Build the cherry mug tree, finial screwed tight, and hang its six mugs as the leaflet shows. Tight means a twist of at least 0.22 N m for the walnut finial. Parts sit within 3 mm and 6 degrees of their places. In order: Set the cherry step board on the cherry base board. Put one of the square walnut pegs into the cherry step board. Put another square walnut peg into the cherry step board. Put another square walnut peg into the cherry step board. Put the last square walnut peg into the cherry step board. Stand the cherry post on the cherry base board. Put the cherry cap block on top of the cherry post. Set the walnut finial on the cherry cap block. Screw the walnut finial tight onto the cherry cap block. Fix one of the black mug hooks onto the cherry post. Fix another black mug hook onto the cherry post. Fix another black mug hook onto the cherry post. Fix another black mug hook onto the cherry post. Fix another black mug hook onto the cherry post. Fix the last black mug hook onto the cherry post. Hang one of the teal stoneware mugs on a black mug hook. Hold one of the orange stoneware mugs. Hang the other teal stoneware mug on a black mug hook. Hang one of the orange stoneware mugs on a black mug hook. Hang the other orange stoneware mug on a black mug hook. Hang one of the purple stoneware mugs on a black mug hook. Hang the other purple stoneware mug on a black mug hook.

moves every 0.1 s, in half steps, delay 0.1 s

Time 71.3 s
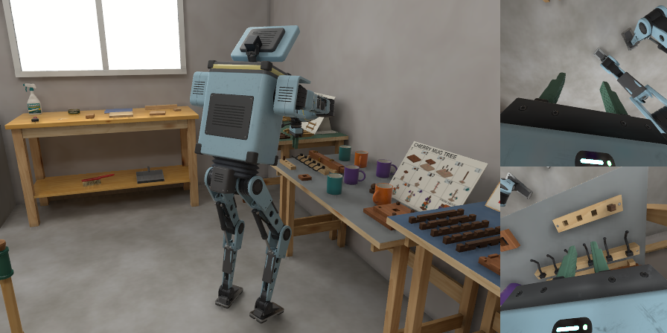C517 R566653826500600500476500597027e598580757 L489648794501600500499500400066e426579835

B510519526
B507514520
B505508513
hold
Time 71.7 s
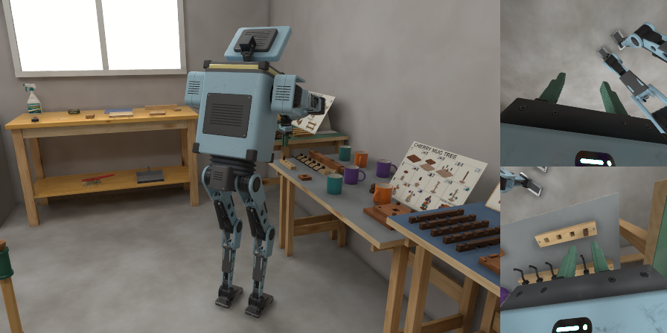C517 R555653837500600500470500595027e591580770 L480648800501600500506500400066e415579837

hold
hold
hold
hold
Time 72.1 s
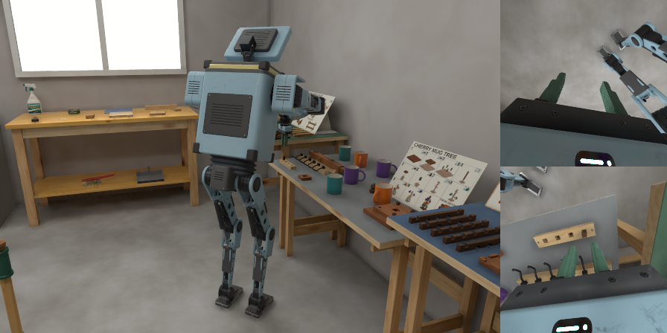C517 R555653836500600500470500595027e592580770 L481648799500600500506500400066e415579837

hold
hold
hold
R500518500
R500540500
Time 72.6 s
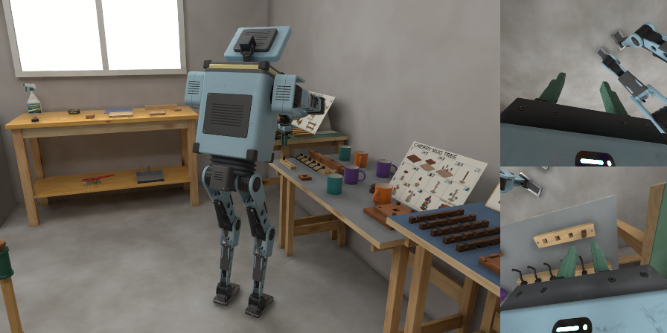C517 R555653837500600500470500595027e591581770 L481648799500600500506500400066e415579837

R499556498
R500558500
R500538500
hold
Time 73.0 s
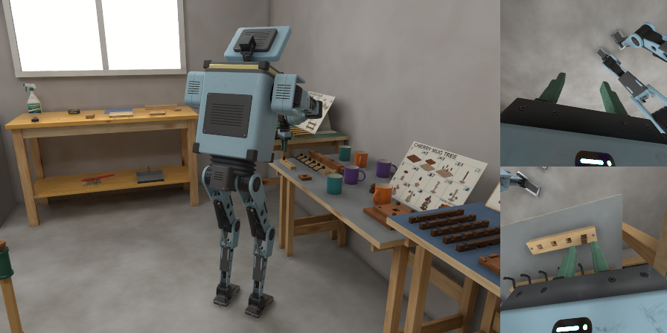C517 R555665836500600499470501595027e588587770 L481648799500600500506500400066e415579837

hold
R500500500
hold
hold
R500500500
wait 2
R501522502
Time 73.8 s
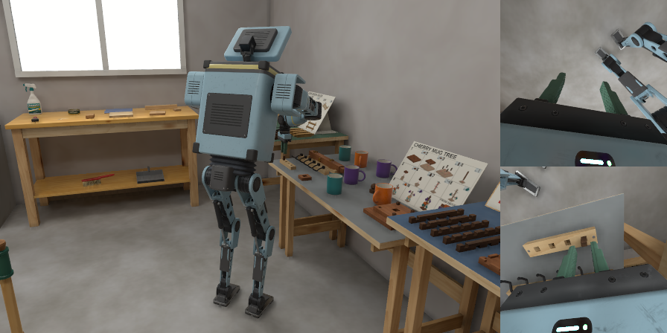C517 R555665837500600500470500595027e588587770 L481648799500600500506500400066e415579837

R501540502
R500538500
R503524501
R502512499
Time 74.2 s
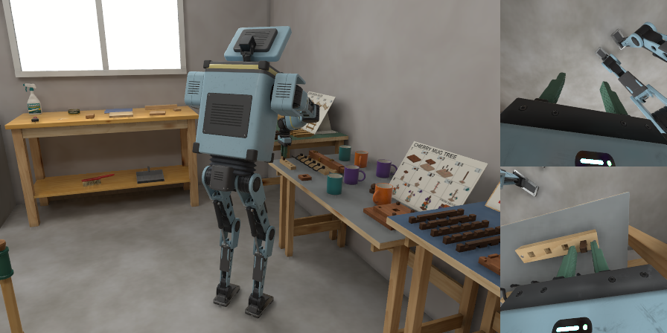C517 R556672837500600500470500595027e584591770 L481648799500600500506500400066e415579837

R500504500
hold
R500500500500500500473
hold
R500500500
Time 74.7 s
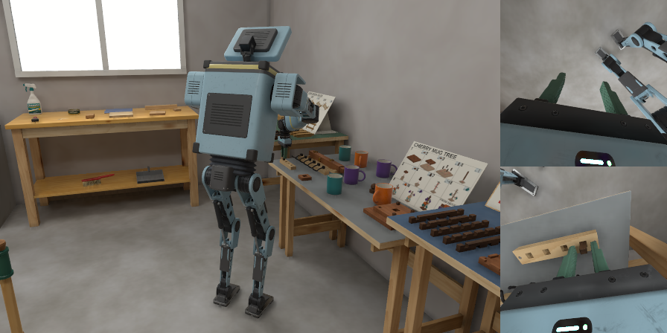C517 R556673837500600500470500595018e584591770 L481648799500600500506500400066e415579837

hold
hold
hold
R500488500
R500472500
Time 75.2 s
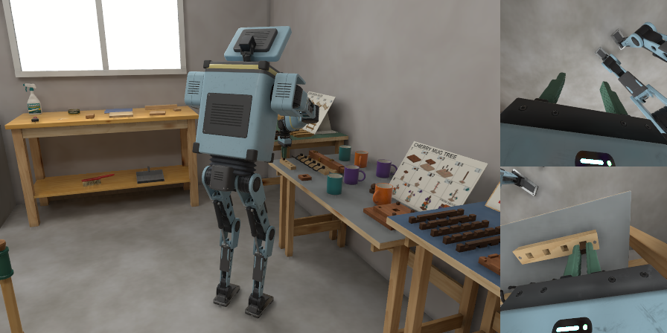C517 R555673837500600500470500595011e585591770 L481648799500600500506500400066e415579837

R500456500e519470502
R501448497
R508458479500504500500
R514476456500510500500
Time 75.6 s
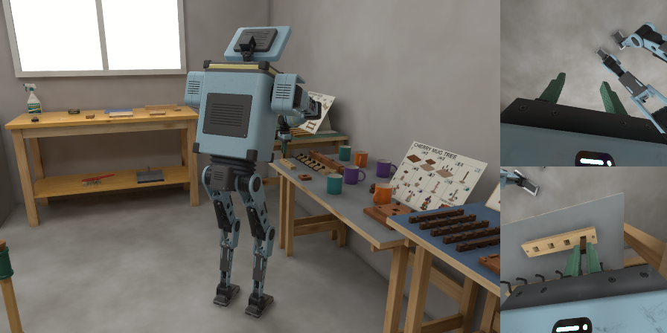C517 R556663836500600500470500595011e591585769 L481648800501600500506500400066e415579837

R524480433500516500500
R530474417498522501500
R532472408498524501500
R532474408498522501500
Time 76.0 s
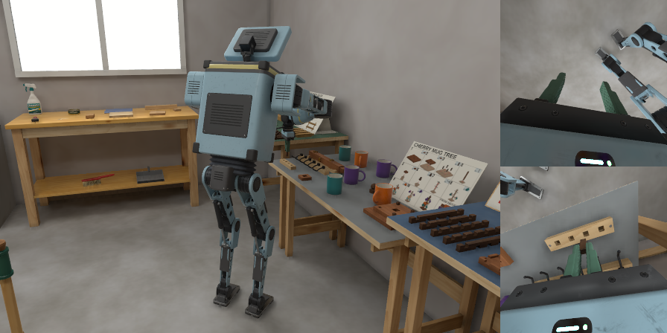C517 R561658821500600501483500599011e607582757 L481648799501600500506500400066e415579837

R526478424498518501500
R518484445498512501500e535484461
R509492472498506501500
hold
